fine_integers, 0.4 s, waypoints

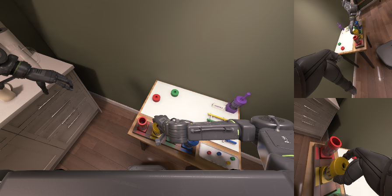R 344 -61 971, 0 -1 -100, 90 43 0, 52, tips 14 9 104, 20 73 105, 6 73 105, -9 36 47, -18 35 43. L 437 391 1168, 0 1 -100, -26 97 1, 81, tips 13 10 103, 18 -89 104, 3 -90 105, -11 -90 102, -24 -88 86. Base. Head 0 55. Camera 124 1 1559, 57 0 -82, 0 -100 0
34389,-6085,97086,16684,26544,-80,5160,1373,885,10430,1989,7295,10520,575,7316,10533,-866,3585,4669,-1818,3466,4286,43685,39111,116780,-4143,31113,132,8060,1265,1037,10329,1773,-8906,10425,337,-8955,10524,-1054,-9011,10210,-2366,-8789,8573,0,0,0,4,9601

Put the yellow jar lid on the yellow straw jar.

34387,-6062,96841,16316,26768,-104,5268,1374,782,10432,1982,7398,10519,602,7431,10536,-895,3525,4715,-1781,3465,4291,43675,39150,116770,-4144,31116,130,8060,1266,1037,10330,1773,-8906,10425,337,-8955,10524,-1054,-9011,10210,-2367,-8789,8573,1,2,4,8,9601
